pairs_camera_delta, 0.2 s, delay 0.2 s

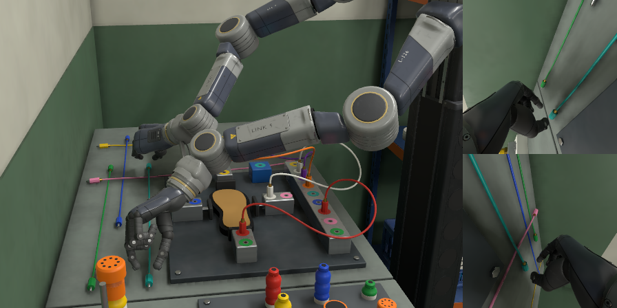R -221 7 1447, -17 34 93, -99 -3 -17, 12, tips 15 28 124, 15 65 125, 7 44 74, -10 40 66, -21 39 60. L -152 196 984, 0 97 -24, 99 4 16, 11, tips 15 -28 124, 15 -66 125, 6 -43 74, -10 -41 66, -21 -39 60. Base. Camera 593, 0 -93 -38

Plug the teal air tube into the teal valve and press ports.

R: position x=+0 y=+6 z=+2 rotation rx=-0.1 ry=-0.2 rz=+0.0 grip=-1 thumb thumb_x=+0 thumb_y=-1 thumb_z=+0 index index_x=+0 index_y=+0 index_z=+0 middle middle_x=+0 middle_y=+0 middle_z=+0 ring ring_x=+0 ring_y=+0 ring_z=-1 little little_x=+0 little_y=+1 little_z=-1 | L: position x=+0 y=+4 z=+3 rotation rx=+0.0 ry=+0.0 rz=+0.1 grip=+1 thumb thumb_x=+0 thumb_y=+0 thumb_z=+0 index index_x=+0 index_y=+1 index_z=+0 middle middle_x=+0 middle_y=+0 middle_z=+0 ring ring_x=+0 ring_y=+0 ring_z=-1 little little_x=+0 little_y=+0 little_z=+0 | base forward=+0 left=+0 turn_left=+0.0
